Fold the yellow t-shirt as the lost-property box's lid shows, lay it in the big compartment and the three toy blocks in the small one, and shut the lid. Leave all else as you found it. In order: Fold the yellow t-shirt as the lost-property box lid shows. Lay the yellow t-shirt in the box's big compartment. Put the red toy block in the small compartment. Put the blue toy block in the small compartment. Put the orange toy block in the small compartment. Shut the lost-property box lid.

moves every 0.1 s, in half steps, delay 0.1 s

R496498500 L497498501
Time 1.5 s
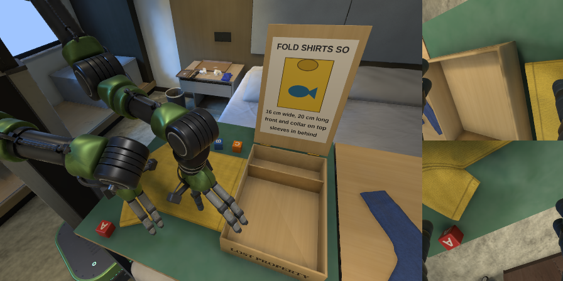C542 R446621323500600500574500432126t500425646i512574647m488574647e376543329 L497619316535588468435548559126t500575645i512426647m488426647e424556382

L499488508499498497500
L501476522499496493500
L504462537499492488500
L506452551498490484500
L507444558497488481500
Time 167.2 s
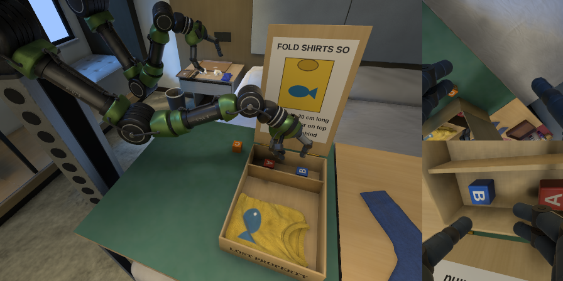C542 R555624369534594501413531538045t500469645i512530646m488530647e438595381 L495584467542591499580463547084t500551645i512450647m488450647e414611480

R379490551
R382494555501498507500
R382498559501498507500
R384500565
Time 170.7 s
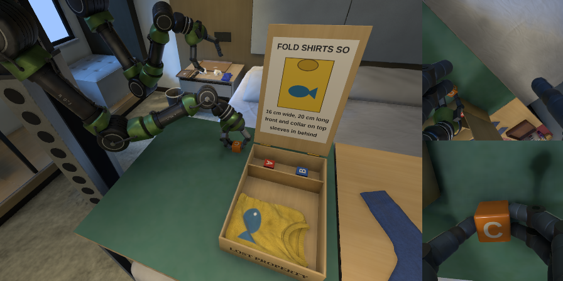C542 R517644403515599502407514534029t500477644i512524646m488524646e409612392 L495584467542591499580463547084t500551645i512450647m488450647e414611480

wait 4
R498500499
hold
hold
R496488500
R491474500
R485452494
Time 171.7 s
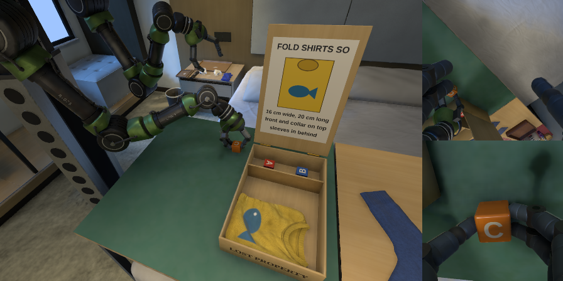C542 R517644403515599502407514534029t500478644i512524646m488524646e409612392 L495584467542591499580463547084t500551645i512450647m488450647e414611480

R482434486
R481420463503502497500
R486416443505504498500
R505422425507506499500
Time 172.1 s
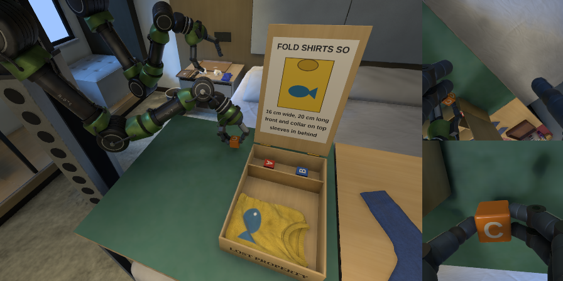C542 R514634400516599502407514534029t500478644i512524646m488524646e409612392 L495584467542591499580463547084t500551645i512450647m488450647e414611480

R526432415505506502500
R550448411504504506500
R567462412503502508500t500520493i500481493m500480493
R580478417502502510500
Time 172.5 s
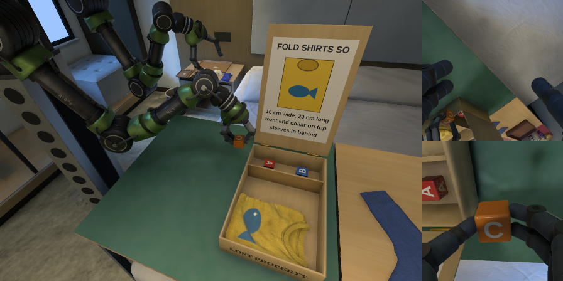C542 R519624387515599505408512537029t500478644i512524646m488524646e415610388 L495584467542591499580463547084t500551645i512450647m488450647e414611480

R590488424502502510500
R600496437501502512500
R606500448500500511500
R609506456498500510500
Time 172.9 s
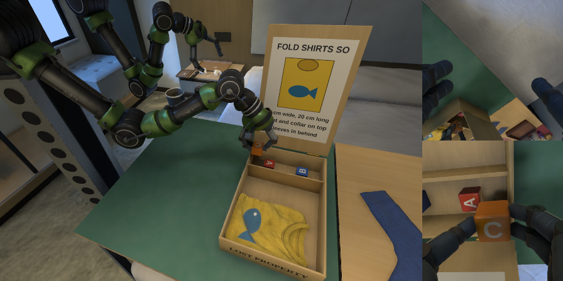C542 R534622375508599507408505538029t500477644i512524646m488524646e430601383 L495584467542591499580463547084t500551645i512450647m488450647e414611480

R607514462
R591532468498500504500
R569548478
R541560486
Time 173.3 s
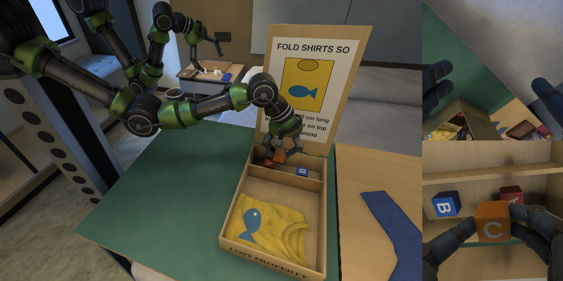C542 R550625369504600506407501538029t500477644i512524646m488524646e445587380 L495584467542591499580463547084t500551645i512450647m488450647e414611480

R523564493
R510558498
R503550499
R500538500
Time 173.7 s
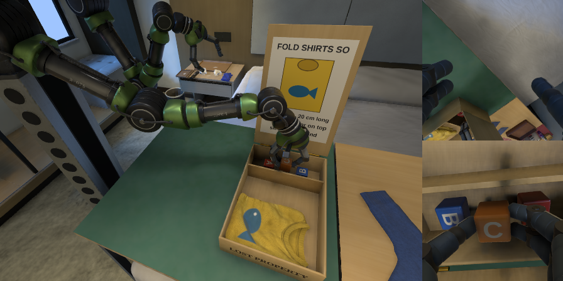C542 R555635368504600506407501538029t500477644i512524646m488524646e450582379 L495584467542591499580463547084t500551645i512450647m488450647e414611480

R497530501
R497522501
R497514501t500515495i500486495m500485495
R497508501t500505499i500495499m500495499
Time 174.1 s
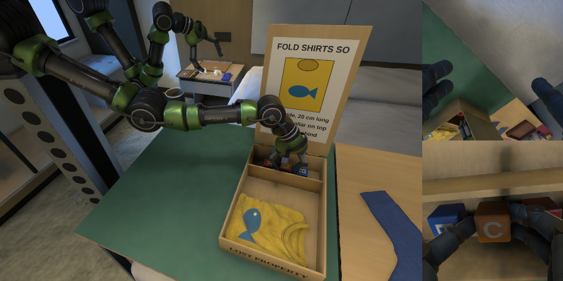C542 R555640368504600506408501538029t500477644i512524646m488524646e450582379 L495584467542591499580463547084t500551645i512450647m488450647e414611480

Rt500499500i500501500m500501500
Rt500498500i500502500m500502500
Rt500498500i500503500m500503500
hold
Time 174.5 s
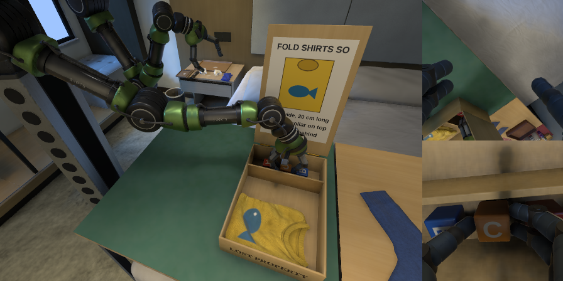C542 R555641368504600506408502538034t500475645i512526646m488526646e450582379 L495584467542591499580463547084t500551645i512450647m488450647e414611480

Ri500501500
hold
Rt500499500
Rt500498500i500501500
Rt500498501
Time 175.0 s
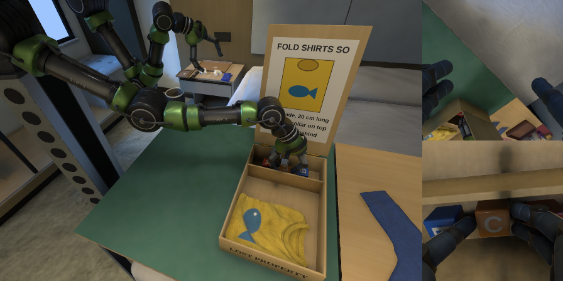C542 R555641368504600506408502538036t500474645i512527646m488527646e450582379 L495584467542591499580463547084t500551645i512450647m488450647e414611480

hold
hold
hold
R497484501
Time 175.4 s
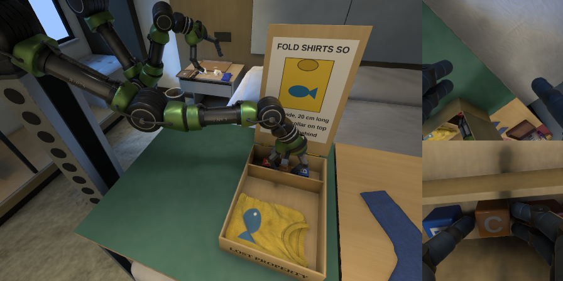C542 R555641368504600506408502538039t500472646i512528646m488527646e450582379 L495584467542591499580463547084t500551645i512450647m488450647e414611480

R497468501t500499500
R495444502501500498500
R490426502500502496500
R478408501500506485500
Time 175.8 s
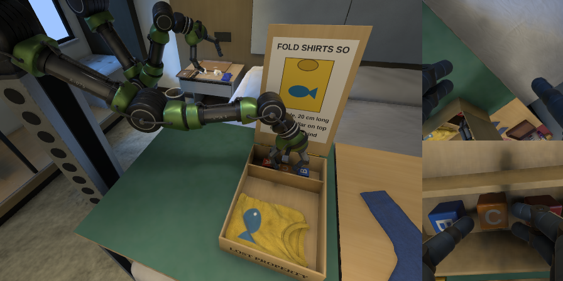C542 R555636368504600506408502538039t500471646i512528646m488527646e449582379 L495584467542591499580463547084t500551645i512450647m488450647e414611480

R463400504501512474500
R447410505499520467500
R437426509499526467500
R433446512500532470500
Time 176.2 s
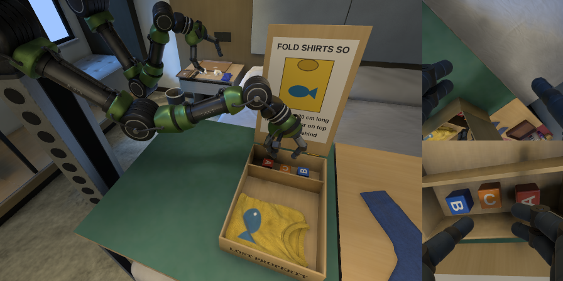C542 R550622368518598505411514544039t500471646i512528646m488527646e442591380 L495584467542591499580463547084t500551645i512450647m488450647e414611480

R434458515500534471500t500502500i500498500m500498500
R435466517501536472500t500504499m500497500
R436470520501538474500t500503500i500497500
R436470522503538473500t500504499m500497500
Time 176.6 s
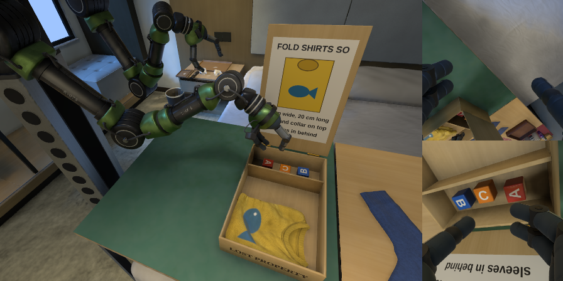C542 R540615370534594500425527560036t500473645i512526646m488526646e430601383 L495584467542591499580463547084t500551645i512450647m488450647e414611480

R437468524503538473500t500510497i500493498m500493498
R439460530506534472500t500504500i500496500m500496500
R443454536507532470500t500503501i500496500m500496500
R446446544511526465500t500501502i500498501m500497501
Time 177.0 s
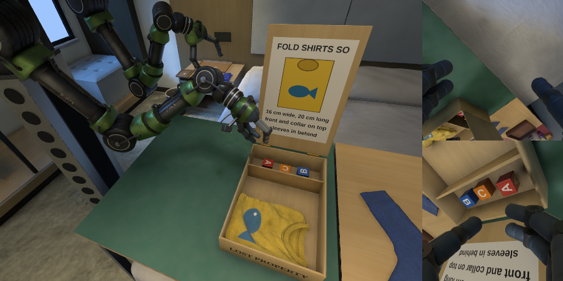C542 R531610374548588494443536574024t500480644i512521646m488521646e419608387 L495584467542591499580463547084t500551645i512450647m488450647e414611480

R450440548514522464500i500497501
R454436550517516462500t500505498i500497499m500497499
R460436550518512460500t500501500i500498500m500499500
R464436547519508458500
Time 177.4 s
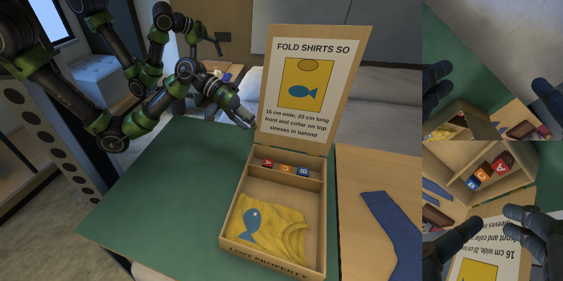C542 R523600381563577494460539583018t500482645i512518646m488517646e411612390 L495584467542591499580463547084t500551645i512450647m488450647e414611480

R468438547519506458500t500498501
R473436545519506458500
R478436545519506458500
R483436543519506458500
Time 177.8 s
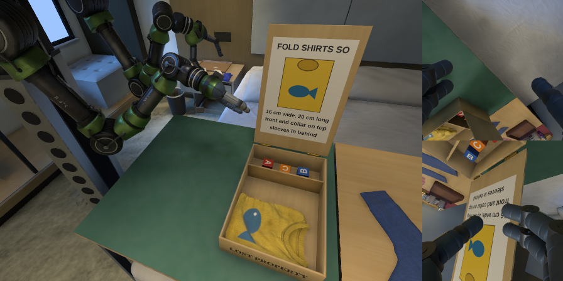C542 R519590388579561498472538588020t500481645i512518646m488518646e403614391 L495584467542591499580463547084t500551645i512450647m488450647e414611480

R490438543519506458500
R498438545518508460500
R506436551519508458500
R514436557519510458500
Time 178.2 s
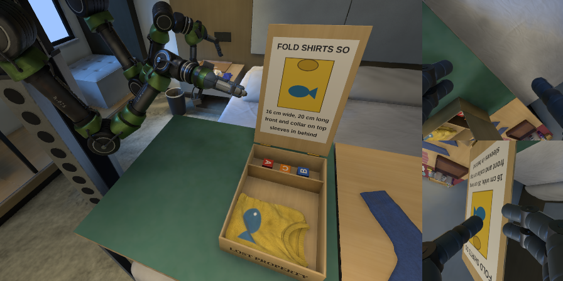C542 R518580395591542500484534593020t500481645i512518646m488518646e399615392 L495584467542591499580463547084t500551645i512450647m488450647e414611480

R522436558519510458500
R526442555517508462500
R528452550515506467500
R531462538512506473500
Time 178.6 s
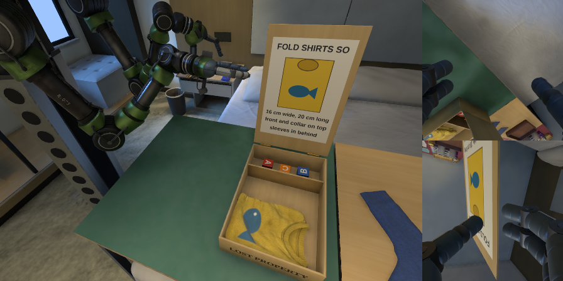C542 R522570404598521498496526596020t500481645i512518646m488518646e402614396 L495584467542591499580463547084t500551645i512450647m488450647e414611480

R533470525510506478500
R533476515508504482500
R529482508506502487500
R520488504
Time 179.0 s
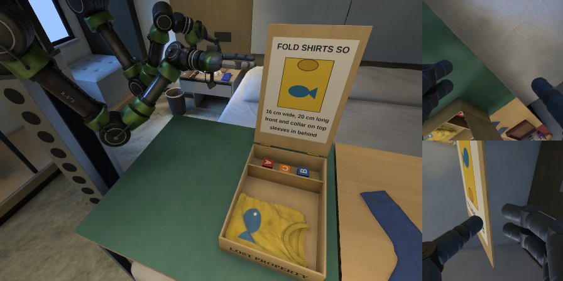C542 R527565408599510496502521598020t500481645i512518646m488518646e406613399 L495584467542591499580463547084t500551645i512450647m488450647e414611480

R510494502502500496500
hold
R498498499
hold
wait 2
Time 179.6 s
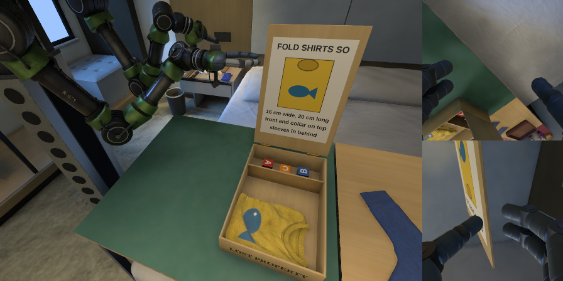C542 R529564409600507496502520598020t500481645i512518646m488518646e408612400 L495584467542591499580463547084t500551645i512450647m488450647e414611480

R508500497
R518500495
R531500490
R539500487
R540500485
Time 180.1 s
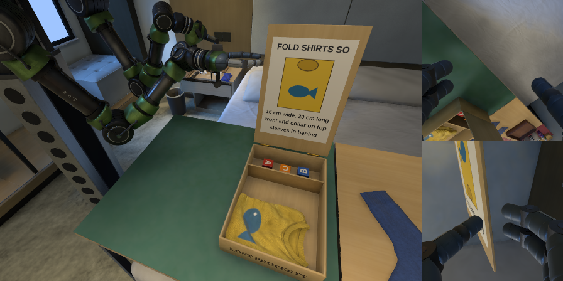C542 R532564408600507496502520598020t500481645i512518646m488518646e410611400 L495584467542591499580463547084t500551645i512450647m488450647e414611480

R536498483
R521496483503502497500
R506496481506502496500
R492494474511502494500
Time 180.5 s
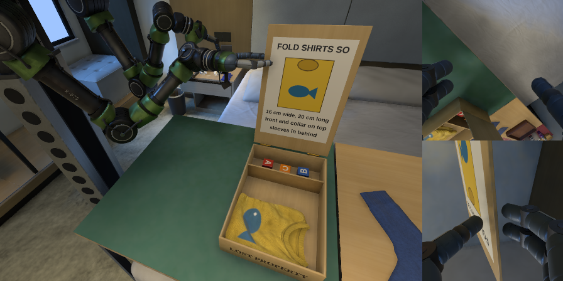C542 R538564406600507496502520598020t500481645i512518646m488518646e414609400 L495584467542591499580463547084t500551645i512450647m488450647e414611480

R485492465514504493500
R478492455519504491500
R474494445522506490500
R469494436526506490500
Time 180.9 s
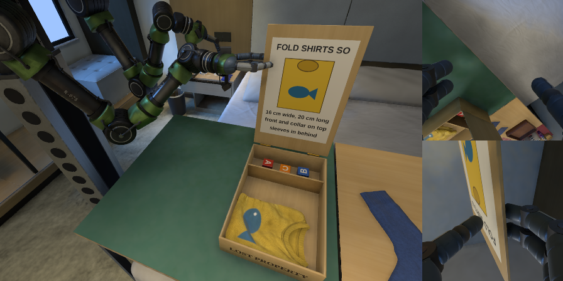C542 R537563401600504495505513599020t500481645i512518646m488518647e413610398 L495584467542591499580463547084t500551645i512450647m488450647e414611480

R466496428529508489500
R464500423532510486500
R463504420534512487500
R463510420534514487500
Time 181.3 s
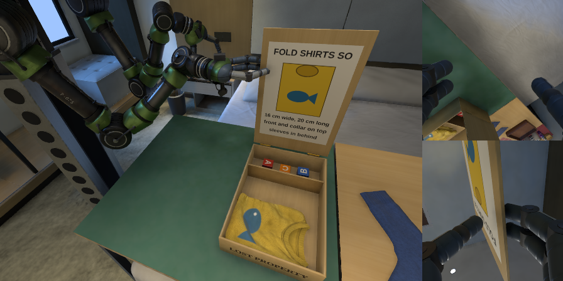C542 R532563390600499491509497600020t500481645i512518646m488518647e409612394 L495584467542591499580463547084t500551645i512450647m488450647e414611480

R463510425533514489500
R467514431531512490500
R472514440528510491500
R477512453523510493500
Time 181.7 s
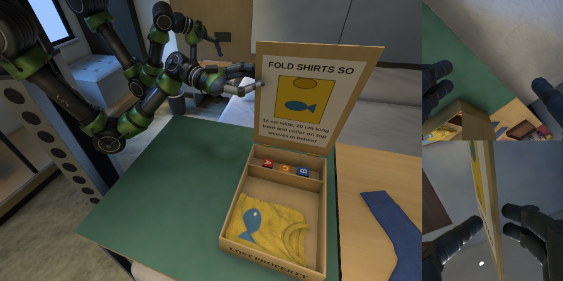C542 R527565378599495484515478597020t500481645i512518646m488518647e405614391 L495584467542591499580463547084t500551645i512450647m488450647e414611480

R483510464518508495500
R487506479
hold
hold
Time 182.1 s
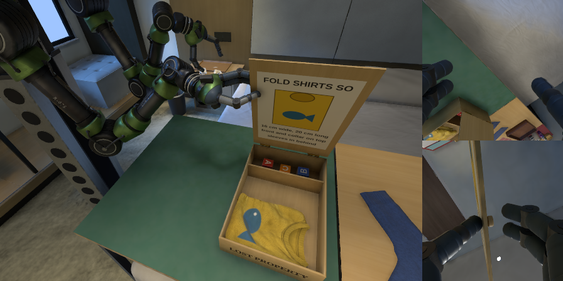C542 R524567371598494479518467593020t500481645i512518646m488518647e403615389 L495584467542591499580463547084t500551645i512450647m488450647e414611480

hold
Rt500501500
hold
R497500497503500499500
R493504490507502499500
R486510476512506499500
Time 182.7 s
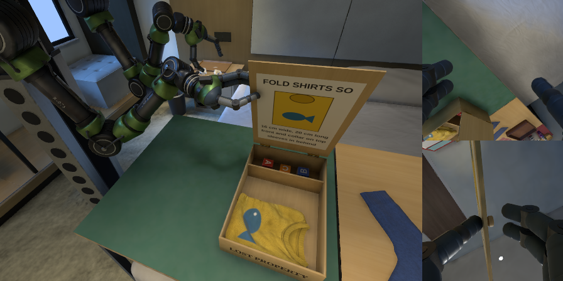C542 R524567370597494478518466592020t500481646i512518646m488518647e403615389 L495584467542591499580463547084t500551645i512450647m488450647e414611480

R481516463519508497500
R475524447526512496500
R471534437534514493500
R468544429538516493500
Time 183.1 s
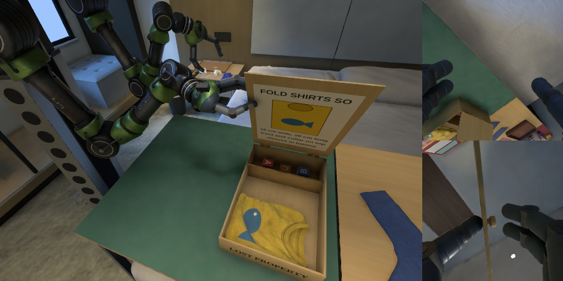C542 R521570364596495473522456587020t500481646i512518646m488518647e401615388 L495584467542591499580463547084t500551645i512450647m488450647e414611480

R466550424542516494500
R466556424545518496500
R467562426547518497500
R470568430547518497500
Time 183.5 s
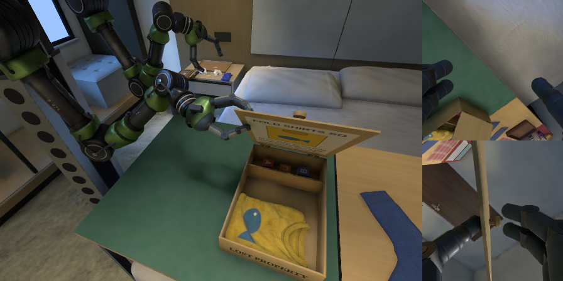C542 R516578351593499464527437573020t500481646i512518646m488518647e398616386 L495584467542591499580463547084t500551645i512450647m488450647e414611480

R471572432548518500500
R473578438548516501500
R473580442549516504500
R477582448549514504500
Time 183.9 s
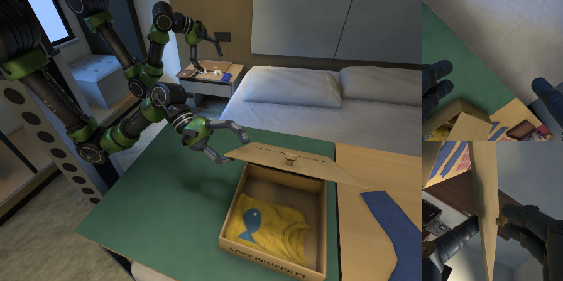C542 R512590341590509457533421551020t500481646i512518646m488518647e395617383 L495584467542591499580463547084t500551645i512450647m488450647e414611480

R479580454548512506500
R483578460545512507500
R485576465543510506500
R489574471541510507500
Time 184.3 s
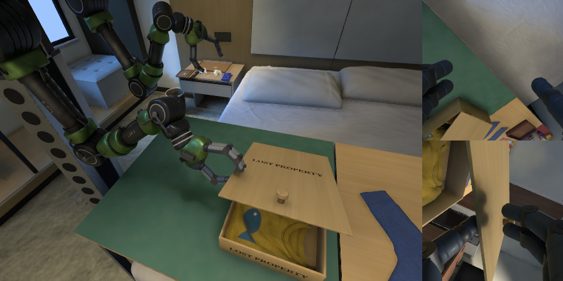C542 R509604333586524455538412527020t500480646i512518646m488518647e394617381 L495584467542591499580463547084t500551645i512450647m488450647e414611480

R491570476538508508500
R491562481534506506500
R493554486530504507500t500502499
R493546490524502504500
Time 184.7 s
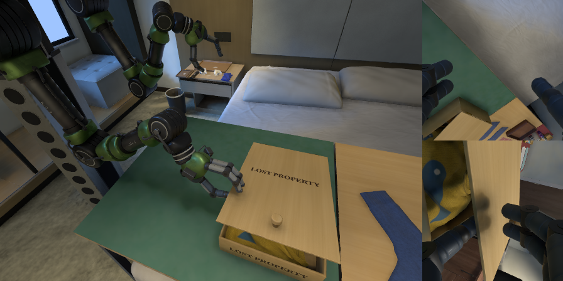C542 R508615329583536457542410507020t500480646i512518646m488518647e395616379 L495584467542591499580463547084t500551645i512450647m488450647e414611480

R496538494520502504500
R495528496516502503500
R497520497512500503500
R496514498508500501500
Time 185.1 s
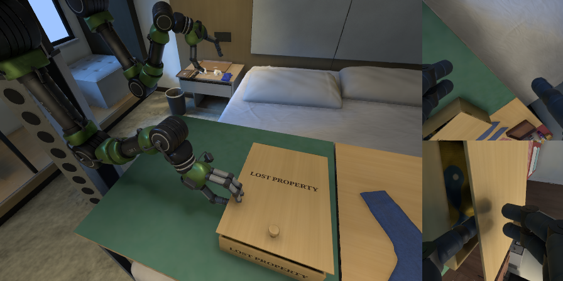C542 R508622328582542460544410496020t500481645i512518646m488518647e396616378 L495584467542591499580463547084t500551645i512450647m488450647e414611480

hold
hold
hold
Rt500501500
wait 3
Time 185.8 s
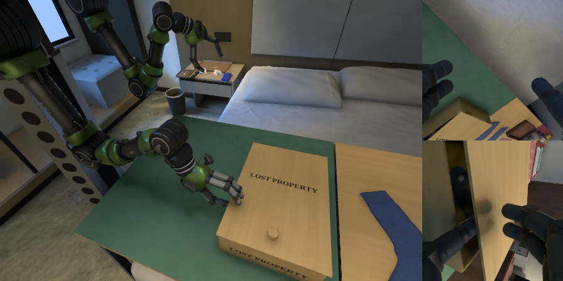C542 R507623327581544462545411494020t500480646i512518646m488518647e396616377 L495584467542591499580463547084t500551645i512450647m488450647e414611480

hold
R498496504
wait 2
R495500502502500501500
R492506503506500501500
R487508505507500499500
R484510506507500499500t500502499
R484508506505500498500
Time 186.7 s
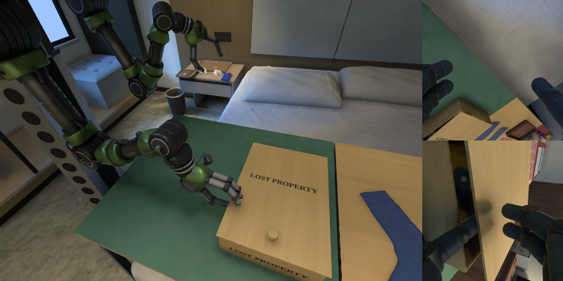C542 R507624328581545463545411492020t500480646i512518646m488518647e395616377 L495584467542591499580463547084t500551645i512450647m488450647e414611480

R484508506
R487506505503500499500
R487504505503500499500
R489504504503500499500
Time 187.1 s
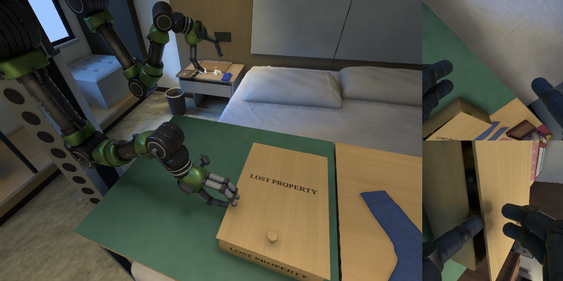C542 R505626328582545464545411490020t500481645i512518646m488518647e393617378 L495584467542591499580463547084t500551645i512450647m488450647e414611480

R489506504503500499500
R490506502503500499500
R492506503t500502500
Rt500500501
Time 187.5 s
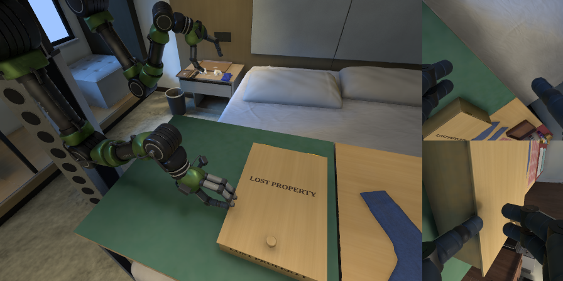C542 R503627329582545464544411488019t500482645i512518646m488518647e391617378 L495584467542591499580463547084t500551645i512450647m488450647e414611480

hold
Rt500499500
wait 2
R491498505t500497500i500503500m500503500
R484496506502500501500t500495500i500504500m500505500
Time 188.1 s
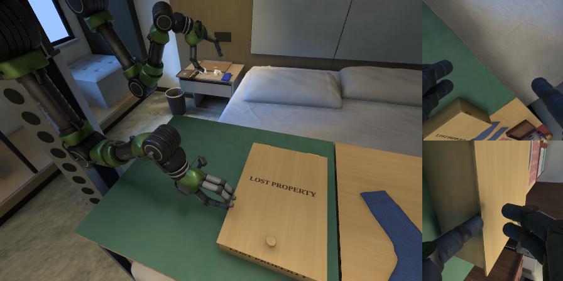C542 R503628329582545465544411488020t500481645i512518646m488518647e391617379 L495584467542591499580463547084t500551645i512450647m488450647e414611480

R473494512t500495500i500505500m500505500
R466490513504500502500t500496500m500504500
R457484518505500502500t500495500i500505500m500504500
R453478518507500503500i500504500m500504500
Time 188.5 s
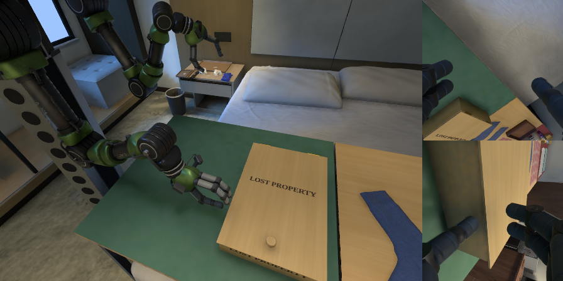C542 R499627331581546465545412486030t500476645i512523646m488523647e388618380 L495584467542591499580463547084t500551645i512450647m488450647e414611480

R448470519508500506500t500495500i500505500m500505500
R449466517508500508500i500504500m500504500
R450462515508500508500t500495500i500505500m500505500
R450460513508500508500i500504500m500504500
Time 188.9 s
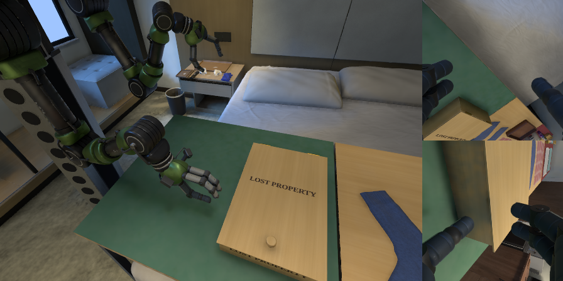C542 R491623333580550467547414483040t500471645i512528646m488528647e385618381 L495584467542591499580463547084t500551645i512450647m488450647e414611480

R450460513508500508500t500495500i500505500m500506500
R452460514505500509500m500504500
R458468512t500495500i500506500m500506500
R470478509t500496500m500504500
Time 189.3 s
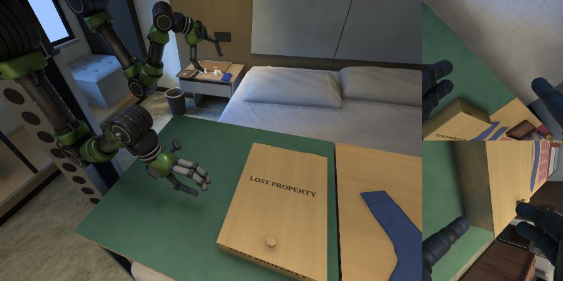C542 R484617335578555469551416480050t500466645i512533646m488533647e384618381 L495584467542591499580463547084t500551645i512450647m488450647e414611480

hold
hold
hold
hold
R490498502498500495500t500497500i500502500m500502500
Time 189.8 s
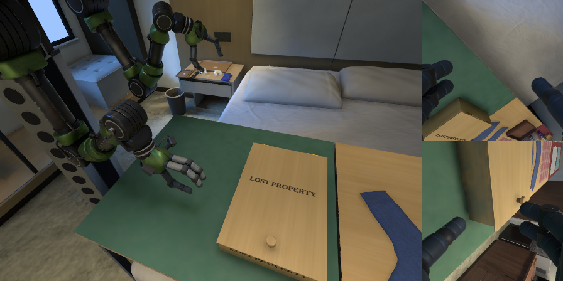C542 R481615336577556469552417480057t500462645i512537646m488537647e384618381 L495584467542591499580463547084t500551645i512450647m488450647e414611480

R481496503497500492500t500496500i500504500m500504500
R470492504494500484500t500495500i500504500m500505500
R462488503492500479500i500504500
R455490504491500476500t500496500i500504500m500505500
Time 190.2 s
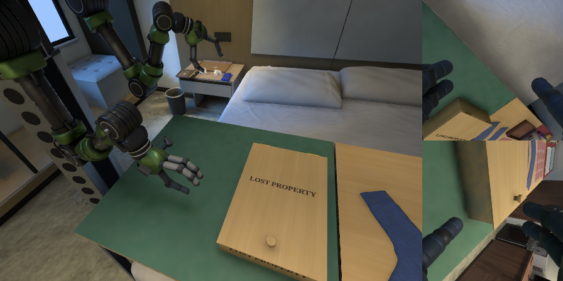C542 R478615336580551468548414481065t500458645i512540646m488540647e380619383 L495584467542591499580463547084t500551645i512450647m488450647e414611480

R450488504489502475500t500496500i500504500
R450488504490502474500t500495500i500505500m500505500
R452488505490502474500
R455490502491500476500t500496500i500505500m500505500
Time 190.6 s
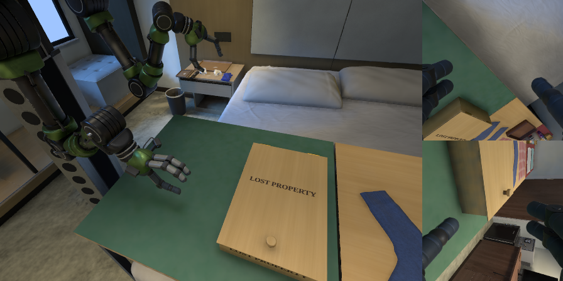C542 R471613336586538466536408485074t500454645i512545646m488545647e367618390 L495584467542591499580463547084t500551645i512450647m488450647e414611480

R460490502492500479500t500497500
R469492501492500483500
R475494502493500486500
hold
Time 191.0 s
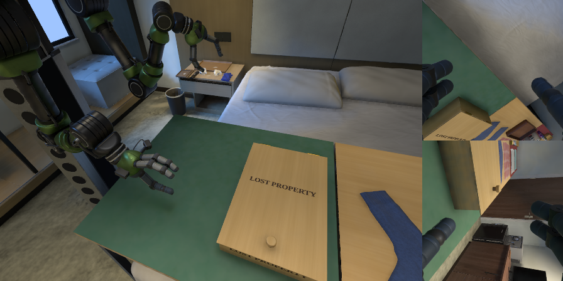C542 R465611336589527464525404490081t500451645i512548646m488549647e357616398 L495584467542591499580463547084t500551645i512450647m488450647e414611480

R490496502
hold
hold
hold
